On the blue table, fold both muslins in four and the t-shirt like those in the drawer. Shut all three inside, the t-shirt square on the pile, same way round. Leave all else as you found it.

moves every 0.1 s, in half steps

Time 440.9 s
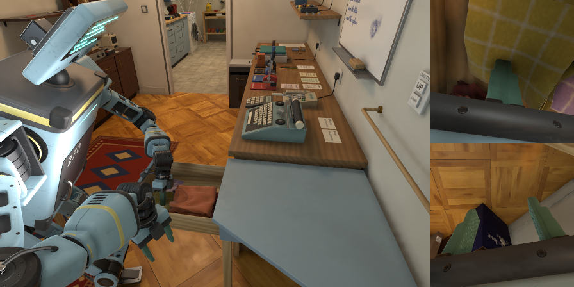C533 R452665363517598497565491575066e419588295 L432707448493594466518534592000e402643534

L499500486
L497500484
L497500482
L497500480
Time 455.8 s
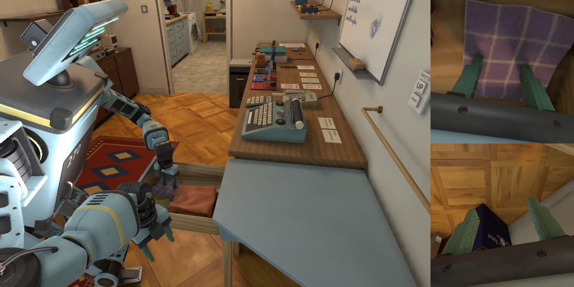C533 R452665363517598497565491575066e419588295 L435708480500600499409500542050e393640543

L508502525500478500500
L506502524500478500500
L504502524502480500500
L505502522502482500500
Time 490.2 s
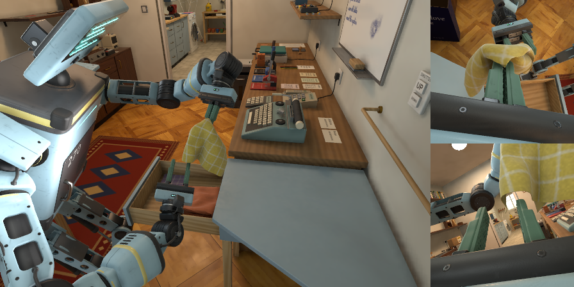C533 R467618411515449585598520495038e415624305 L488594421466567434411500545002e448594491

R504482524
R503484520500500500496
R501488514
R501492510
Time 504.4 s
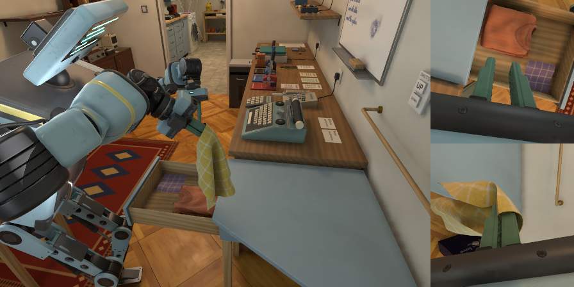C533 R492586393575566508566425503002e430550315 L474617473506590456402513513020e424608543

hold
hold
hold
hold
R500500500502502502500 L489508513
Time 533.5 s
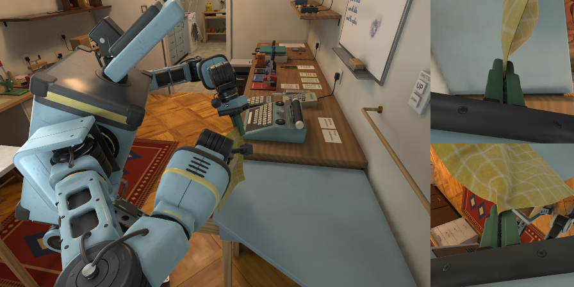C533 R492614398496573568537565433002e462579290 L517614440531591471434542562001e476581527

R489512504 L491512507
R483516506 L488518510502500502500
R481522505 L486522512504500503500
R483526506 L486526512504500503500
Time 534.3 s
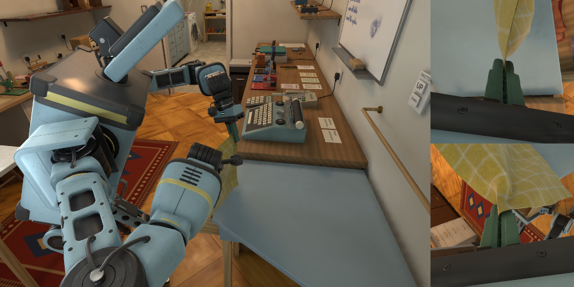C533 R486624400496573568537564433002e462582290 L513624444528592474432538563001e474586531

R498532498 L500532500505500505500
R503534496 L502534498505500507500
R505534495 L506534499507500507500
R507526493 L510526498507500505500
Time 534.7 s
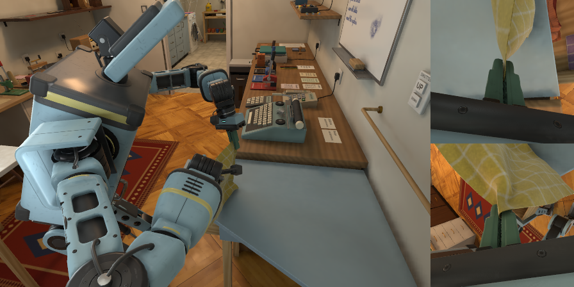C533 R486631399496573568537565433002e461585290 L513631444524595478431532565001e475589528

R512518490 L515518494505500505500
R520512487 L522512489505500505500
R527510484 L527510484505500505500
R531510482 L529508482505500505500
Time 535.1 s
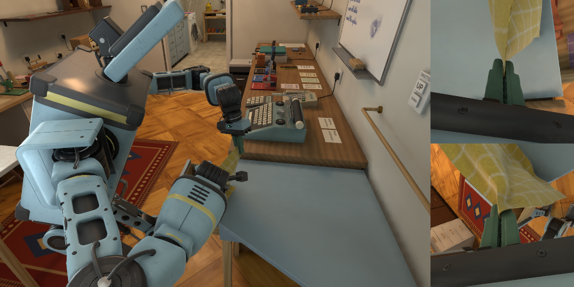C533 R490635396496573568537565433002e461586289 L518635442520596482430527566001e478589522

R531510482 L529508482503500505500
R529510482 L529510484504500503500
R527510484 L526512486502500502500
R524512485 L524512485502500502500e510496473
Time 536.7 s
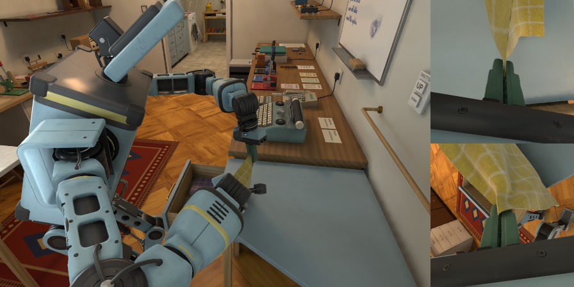C533 R501639390496573568537565433002e460587289 L528639436516598486429521567001e482590510

hold
hold
hold
hold
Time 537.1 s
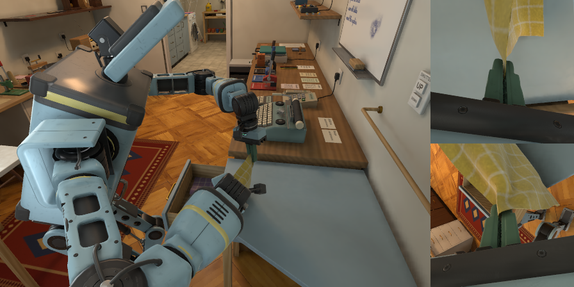C533 R501639390496573568537565433002e460587289 L528639436516598486429521567001e482590511

hold
R503504496 L500504498500498502500
R507510495 L503508496500494502500
R509516493e504498503 L507510497500492500500
R511520492 L509514495500492500500
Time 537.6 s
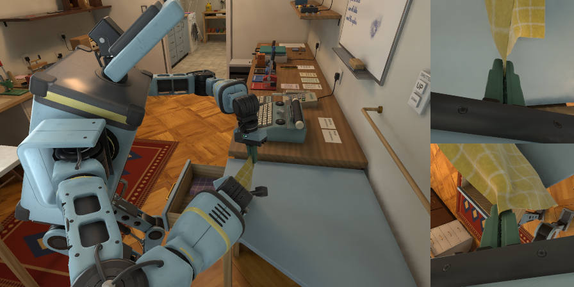C533 R502641389496573569537565434002e461587289 L529640435516598486426521564001e483590510

R514522490 L509518495500490500500
R516526488 L509520495500488500500
R516526488 L509520495500488500500
R518524489 L511520494500488500500
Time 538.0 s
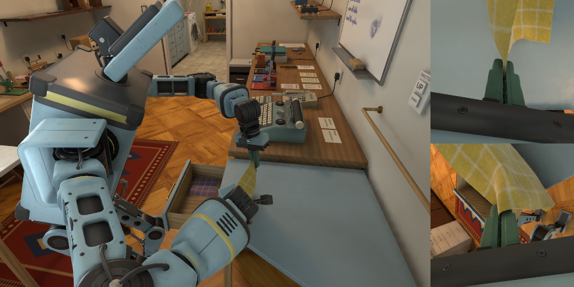C533 R505647387496573569537565434002e461589290 L531645434517598488421521558001e483592507

R518524489498500500500 L511520494500490498500
R516526488 L511520496500494498500
R518526489 L511520496498496498500
R520526489 L513522494496498497500
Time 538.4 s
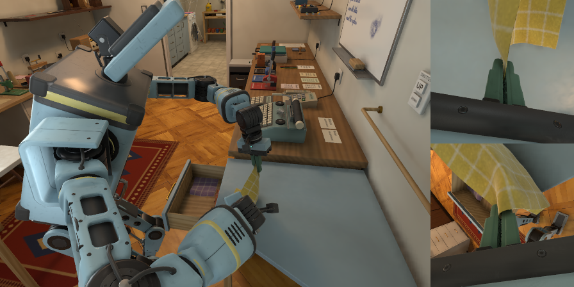C533 R509652385496573568538564433002e463591291 L533649432519598488418522553001e483595505

R522526489 L515522492497500495500
R522526487 L515524492
R518526489 L513524494499500496500
R516524490 L511524496497500495500
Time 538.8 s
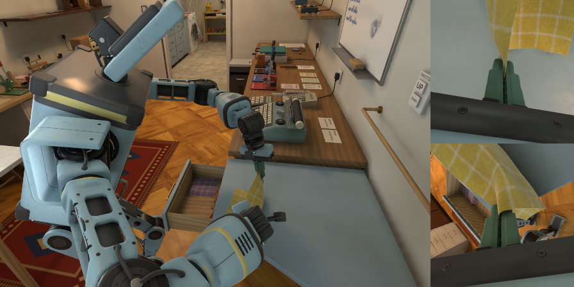C533 R514658382496573568538565433002e465593292 L536655430521597487419525553001e483598503

R509522493 L508524499495500493500
R503522496e507502505 L504524501492500489500
R498522500 L495524503489500482500
R496518501 L489524506487500480500e483520546
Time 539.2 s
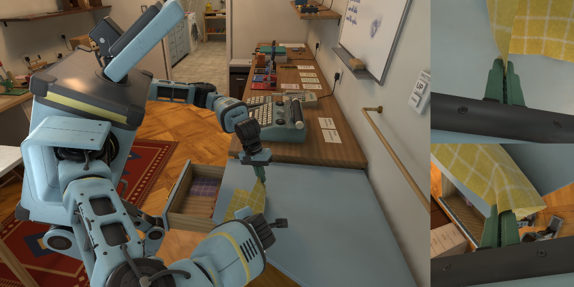C533 R515663382496573568538565433002e466594293 L537660430530594481422535551001e481603506

R491516503 L485522508487500480500
R490516502 L485518506487500482500
R485516504 L481518507488500484500
R481514505 L480516509490500484500
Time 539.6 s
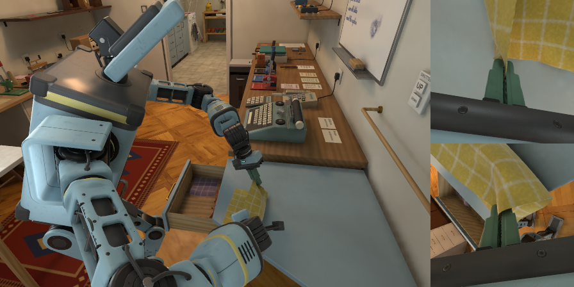C533 R513666383496573568538564433002e466595294 L534665432542587473427550547001e477608515

R479510505 L478514509490500484500
R481508505 L479512507490500486500
R483508506 L483508506493500491500
R485506504 L487504504495500493500
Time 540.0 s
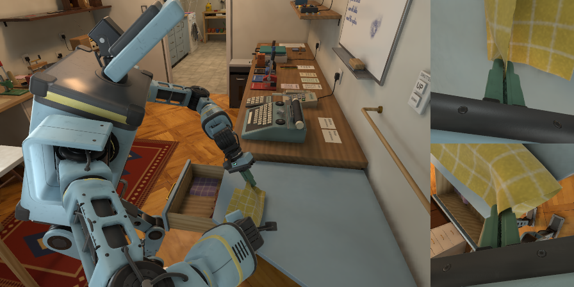C533 R509669384496573568538564433002e465596293 L529668433550580468433560544001e473613521

hold
L498500502
L500500502
hold
hold
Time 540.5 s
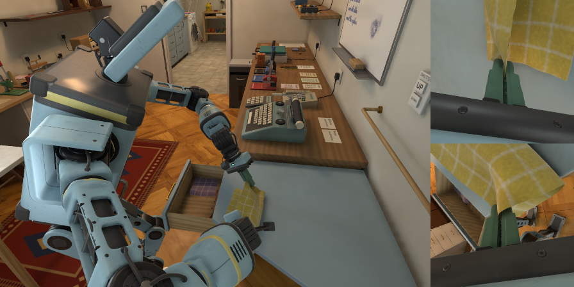C533 R508669384496573568537564433002e465596293 L529668433551579467434561543001e472613522

R498502500 L498502502498500498500
R496504501 L493506503497500495500
R491506503 L489510504495500493500
R490508502 L487510506495500491500
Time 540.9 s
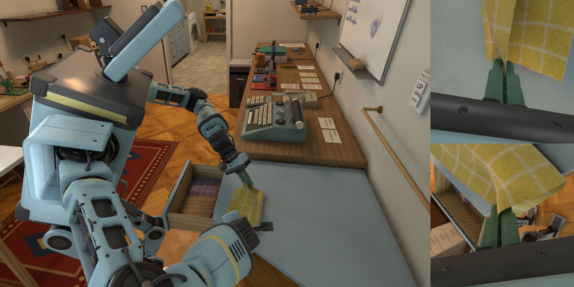C533 R507670385496573568538564433002e465596293 L527669434555576465436565541001e470616524

R488510502 L485512506495498491500
R486510502 L483512506493498491500
R486510502 L481512507493498491500
R485510504 L481510507494498489500
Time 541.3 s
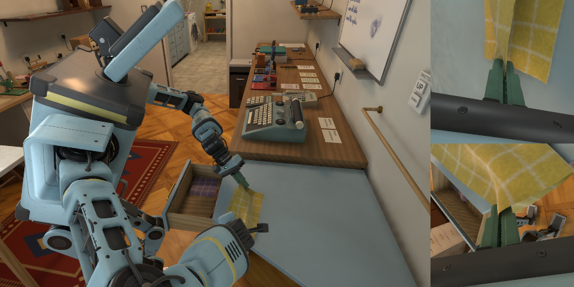C533 R504672386496573568538564433002e465597293 L523672436560571463440571537001e465621527

R483510506 L483510508494498489500
R481510505 L483510508493500491500
R481510503 L481510505493500491500
R483510504 L483508506495498491500e480516511
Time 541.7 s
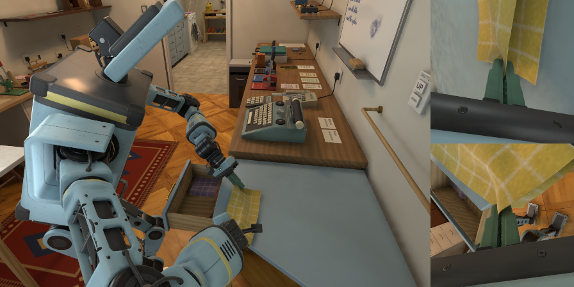C533 R500675387496573568538564433002e464598293 L519674437565564460445577533001e460626530

R485508504 L487506506497498493500
R490506502 L490504502497500495500
L496502501
L500500502
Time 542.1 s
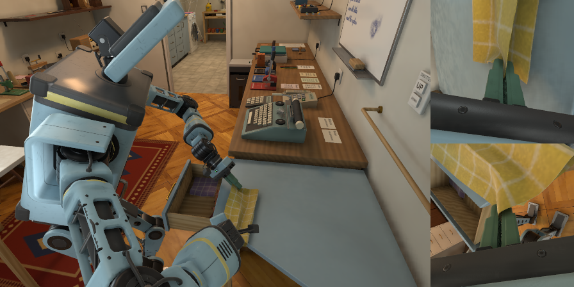C533 R498676388496573568538564433002e464598293 L517675437567562459447579532001e457628532

hold
hold
L495500503
R498502500 L493500507
L491498509
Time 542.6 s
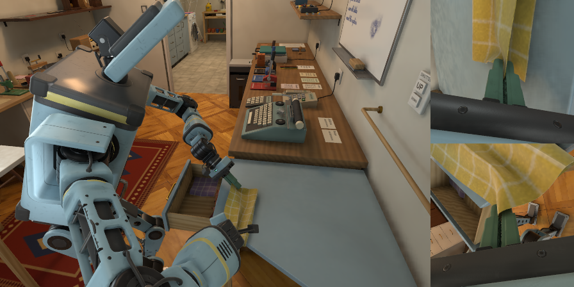C533 R498676388496573568538564433002e464598293 L516675438567562459447579532001e456628533

L493498507
L497500506
L499500504
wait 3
R499500496500500500510 L500498502500500500510
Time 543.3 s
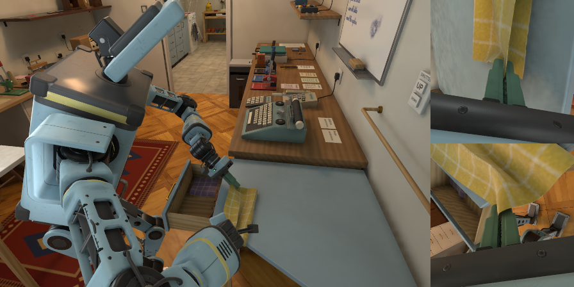C533 R498676388496573568538564433002e464599293 L515675439567562459447579532001e456628533

R499500496500500500508 L500498502500500500508
L500498500
hold
R502498500500500500503 L500498500500500500503
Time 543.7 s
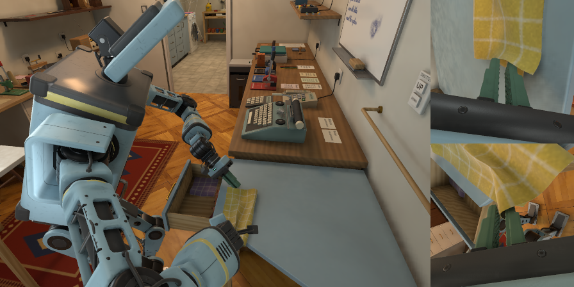C533 R498676387496573568538564433010e464598292 L515675439567562459447579532009e456628534

hold
hold
hold
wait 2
R497500493 L499500506
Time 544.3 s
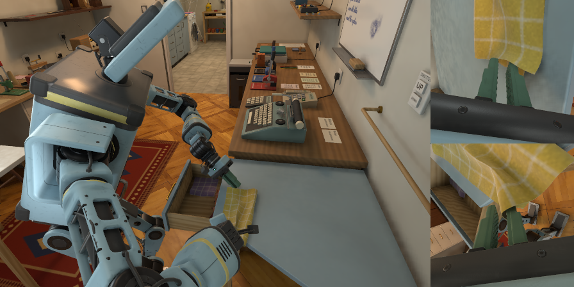C533 R498676387496573568538564433013e464598292 L515674439567562459447579532012e456628534

R492498485 L498500516
R491496476 L494500525
R492496473 L493498531
R494496471 L491496533
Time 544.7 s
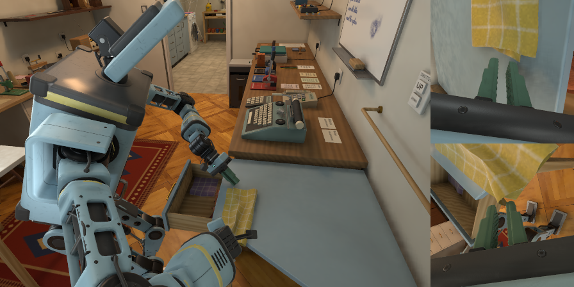C533 R496675382496573568538565433013e460597290 L514674445568562459447579532012e453626538

R496496471500500500510 L491490533
R498494471 L489484533
R500494474 L489478533
R501494478502504502500 L487478532
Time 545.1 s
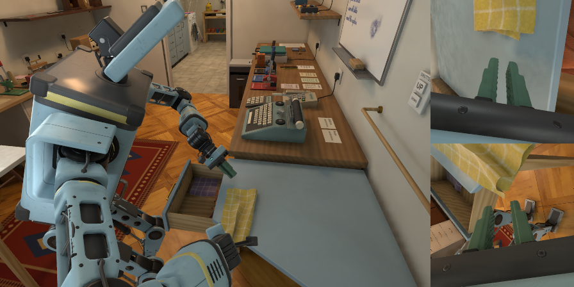C533 R496673376496573569537565433023e455595287 L512670452567562459447579532012e449623545

R503496480505510505510 L485480530500498502500
R503498482509514505500 L485480530502496502500
R504500484511518506500 L485482532501498504500
R504500484513520508500 L483482532501498504500
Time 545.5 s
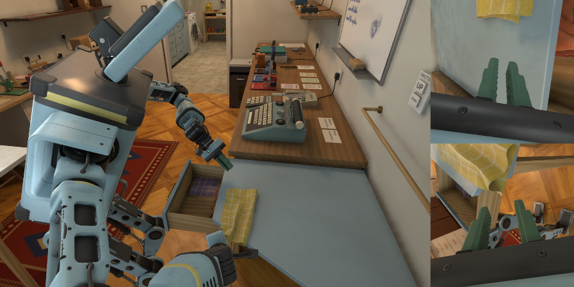C533 R496673372502567574526571435033e450595285 L508666459567563461445577531012e444618551

R504498484513520508510 L481484530501496504508
R506500485513520508500 L481484530504496503500e485474522
R506500487513520508500 L481482532504498503500
R506500487513520506500 L481482532501498504500
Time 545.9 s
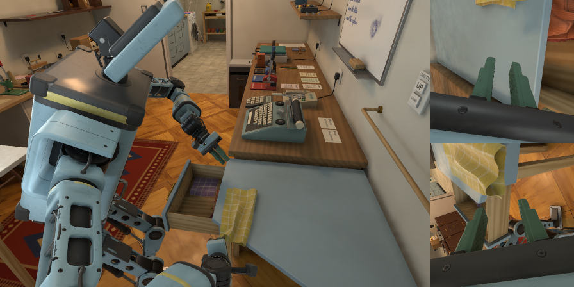C533 R498673369510560580512579440043e446594284 L504662466566566464442575532020e440612556

R504502486513520506511 L479484529501498504500
R506504489513520508500 L477484529501496504500
R506504489513520508500 L479486529501496504507
R505504493509514505500 L485488522502498502500
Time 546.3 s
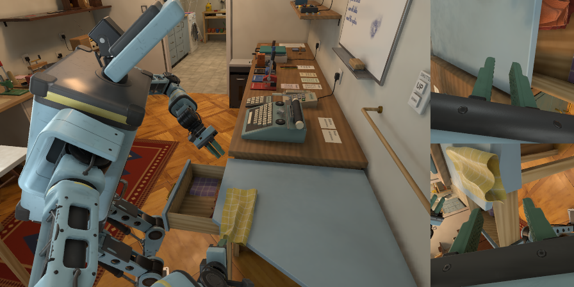C533 R499674366519552583499585447054e444594283 L499658473565568466439573531027e434608560

R505502497508510503500 L488492512
R502502498506508503500 L490494511
R502502498506508503500 L490494511502498502500
R503502496506508503509 L490494511
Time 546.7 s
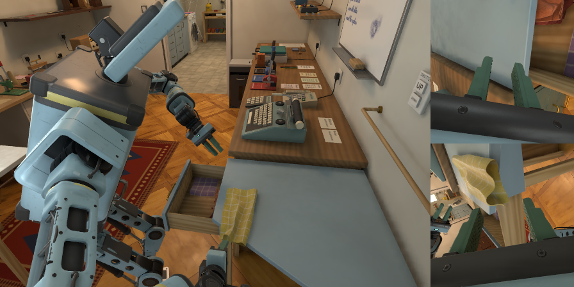C533 R500674366523549584494587451055e442596283 L497657475565569467438572531027e431605562

R503504496506508503500 L490494513
R505504497506508503500 L488494514500500502500
R504504499506510503500 L488492514500498502500
R504504499506510503500 L488492512502498502503
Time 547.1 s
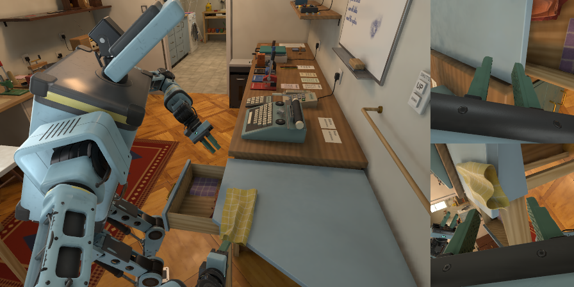C533 R500675365528546584488589455063e438600282 L494655478564570468437572531029e428603564

R504504499508510503500 L488494512
R505502497506508503503 L491496509
R500502498 L495498505
hold
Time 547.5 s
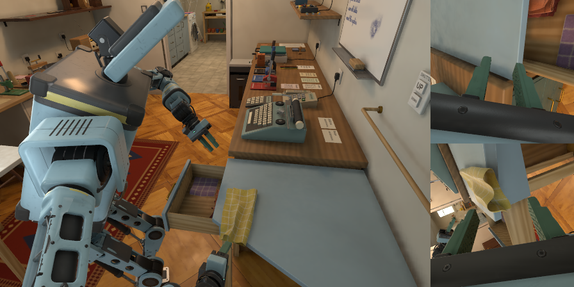C533 R501675365531544584485590459066e436603282 L492655480564570469437571531030e425602565

hold
hold
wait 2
R500500502 L503500494499494504500
R497498504502500500500 L504500488497488508500
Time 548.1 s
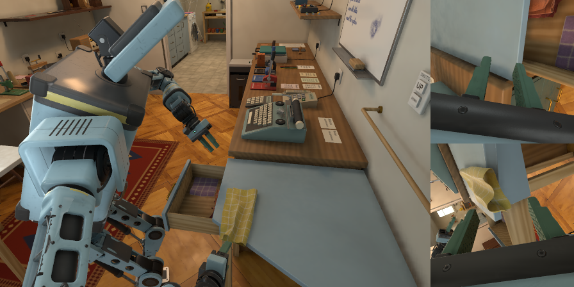C533 R501675365531544584485590459066e436603282 L493655479563571470435570529030e426602565

R497496504504502499500 L506502485495484509500
R497496506504502499493 L509504481494480511500
R495496507504502499500 L509504477494478513500
R497496508504502499500 L510504475494476515500
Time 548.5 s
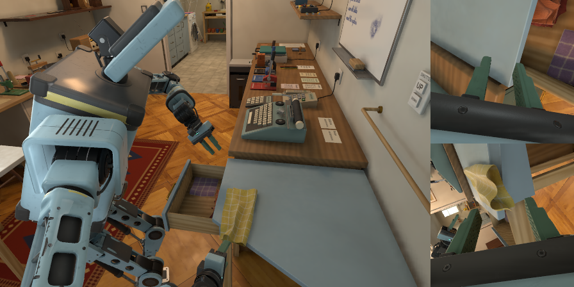C533 R500674366533541585485591462059e433605282 L495655475561576476425564514030e434606561

R497498508504502499500 L510504475494474515500
R497496506505502497500 L509504477494474513500e551514467
R497496508505500497500 L509506477494474515500
R497496508504500499492e485518504 L510506475492474515500
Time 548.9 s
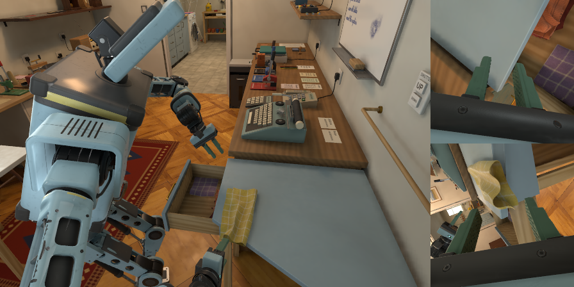C533 R499673368534537586487593465057e431607283 L497656469556581484417556495030e446610554

R499496508504502499500 L510508475492474515500
R499496508506502499500 L508508475494474515500
R501496508506502499500 L506508475494474515500
R499498508504502499500e487520506 L508508477494476513500
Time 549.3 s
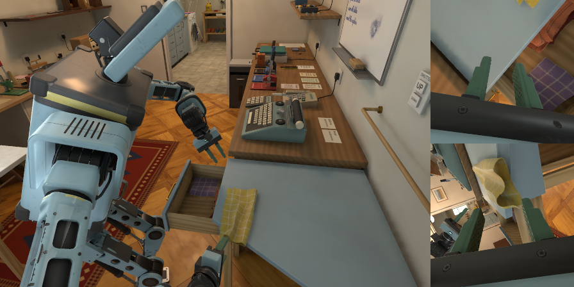C533 R499673370536533587487594469051e428611284 L499658464549587490414545475030e454614545

R499498508504502499500e481522505 L508508477494476513500
R499496508505502497492e485520506 L508508475492474515500
R499496508505502497500e487518506 L508508475492474515500
R501496508504502499500e487518508 L506508477494474515500
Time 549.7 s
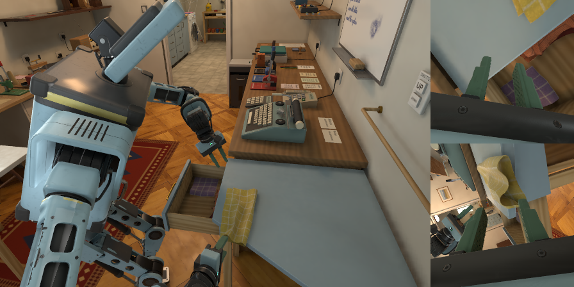C533 R499672371538530588489595473043e425615285 L500660458540591493417534456030e460618538

R500498510504502499500e489520508 L506508477494474515500
R501498508504502499500e489520508 L506510475492476513500
R501498508504500499500e487520508 L506510475492476513500
R500498510504500499493 L506508477494474513500
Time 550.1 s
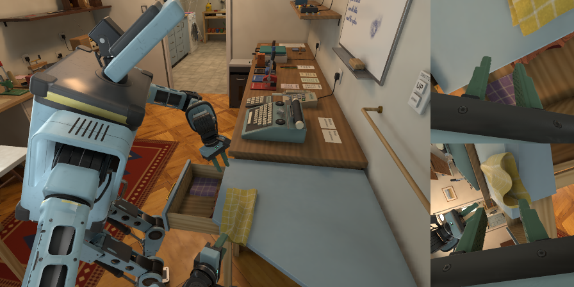C533 R499672373538527588489596476043e422619287 L501662453531595495424522439030e464621530

R501500508504502499500 L504510476494474515500
R501500508504502499500e488520510 L504512476494474515500
R503498509e491518509 L506512477496474512500
R503500509e495514507 L506512477498472512500
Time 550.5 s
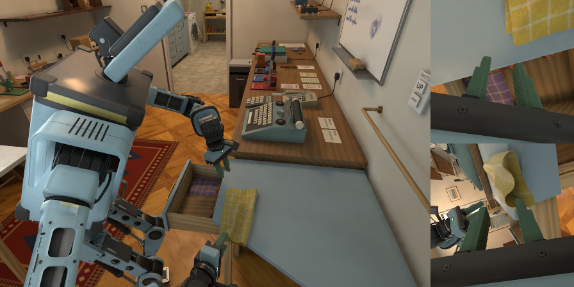C533 R499671375539524589490597478036e420623289 L502665448522598497437512424030e466624522

R503500509 L504514476498472512500
R502500510 L506516477498472512500
R502500510e499512508 L505520479498472512500
R504500511e497516510 L503520478498474512500
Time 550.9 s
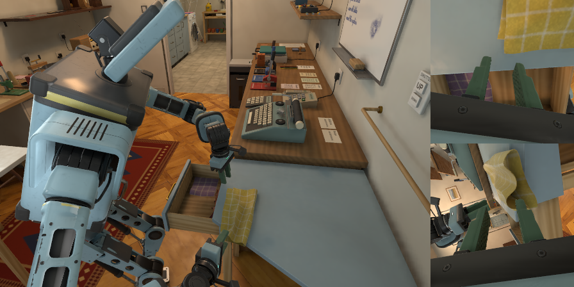C533 R500671378539524589490597478036e420625290 L504669443512599500454505411030e468627514

R505502509 L501520478500474512500
R505502509 L503522478500472512500
R507500509e501512508 L503520478499474510500
R507500509e499516510 L503520480499476508500
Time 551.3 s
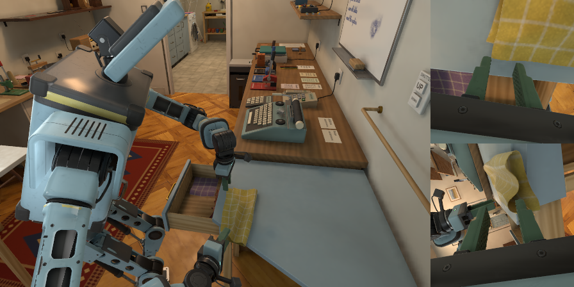C533 R501672380539524589490597478036e420628292 L504673438504600501473502404030e469630506

R505502507e501510506 L502516484499482508500
R503502505e504504503 L501512490499488506500
Re502500500 L501504496500492502500
L500502498
